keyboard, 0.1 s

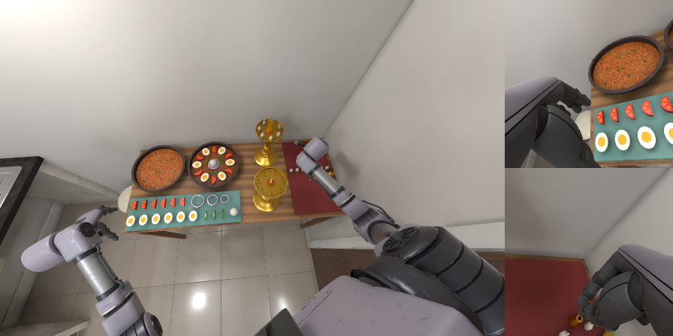R 299 743 440, 1 100 2, 60 -2 80, 0, tips 14 41 124, 21 50 125, 5 44 67, -12 41 60, -27 38 54. L -538 681 82, 7 100 -4, 47 -7 -88, 96, tips 15 12 123, 26 -105 124, 5 -106 125, -16 -106 122, -40 -102 103. Base. Camera 1744, 0 90 43, 100 0 0

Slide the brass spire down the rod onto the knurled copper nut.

R> d7 f11 e4 thumb 0 -5 1 index 1 5 1 middle 0 0 1
